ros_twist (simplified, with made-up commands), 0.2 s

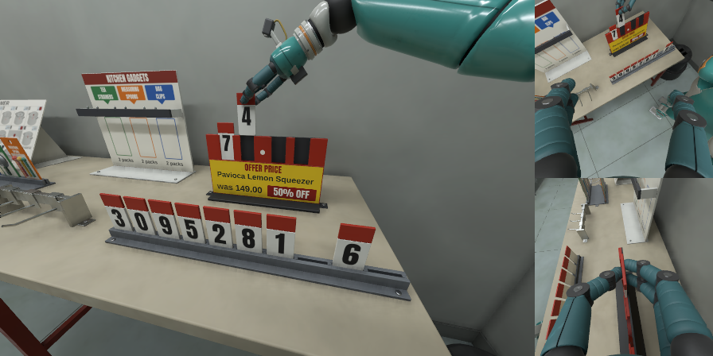R 653 2 1063, 29 74 -61, 93 -37 0, 0, tips 0 -8 144, 12 6 146, -12 7 146. L 293 319 1282, 50 -41 -76, -74 -66 -13, 126, tips 0 75 145, 12 -74 147, -12 -74 147. Base. Head -5 23. Camera 200 -7 1054, 92 -7 -39, -8 -100 0

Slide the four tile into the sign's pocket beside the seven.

right_twist: {linear: {x: 0.000, y: 0.001, z: -0.019}, angular: {x: 0.00, y: 0.00, z: 0.00}}
right_gripper: {position: 0.000}
right_thumb: {thumb_x: 0.000, thumb_y: 0.000, thumb_z: 0.000}
right_index: {index_x: 0.000, index_y: 0.000, index_z: 0.000}
right_middle: {middle_x: 0.000, middle_y: 0.000, middle_z: 0.000}
left_twist: {linear: {x: 0.000, y: 0.000, z: 0.000}, angular: {x: 0.00, y: 0.00, z: 0.00}}
left_gripper: {position: 0.126}
left_thumb: {thumb_x: 0.000, thumb_y: 0.000, thumb_z: 0.000}
left_index: {index_x: 0.000, index_y: 0.000, index_z: 0.000}
left_middle: {middle_x: 0.000, middle_y: 0.000, middle_z: 0.000}
cmd_vel: {linear: {x: 0.000, y: 0.000}, angular: {z: 0.00}}
head: {pan: 0.00, tilt: 0.00}
